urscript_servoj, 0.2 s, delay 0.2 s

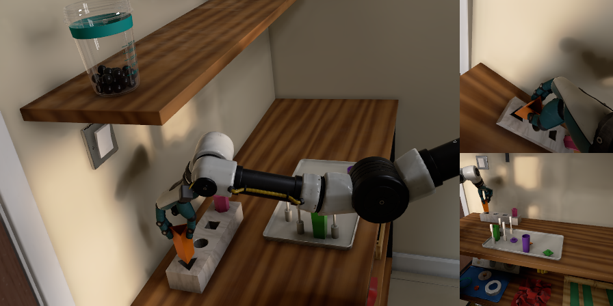R joints 63 -10 44 -15 -69 14, 729 -140 137, 1 -2 -100, 99 -11 1, 25, tips 15 26 124, 24 68 126, 6 66 125, -10 43 56, -22 41 51. Torso joints 370. Base. Camera 330 637 758, 28 -84 -46, -96 -25 -14
servoj([1.0922, -0.1799, 0.7657, -0.2599, -1.1985, 0.2442])
rq_move(188)
set_thumb([0.015, 0.026, 0.124])
set_index([0.024, 0.068, 0.126])
set_middle([0.006, 0.066, 0.125])
set_ring([-0.010, 0.043, 0.056])
set_little([-0.022, 0.041, 0.051])
set_torso([0.370])
set_base([0.000, 0.000, 0.0000])

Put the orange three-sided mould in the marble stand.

servoj([1.0879, -0.1798, 0.7628, -0.2574, -1.1912, 0.2474])
rq_move(227)
set_thumb([0.016, 0.038, 0.122])
set_index([0.023, 0.062, 0.124])
set_middle([0.006, 0.060, 0.123])
set_ring([-0.011, 0.043, 0.056])
set_little([-0.021, 0.041, 0.051])
set_base([0.000, 0.000, 0.0001])
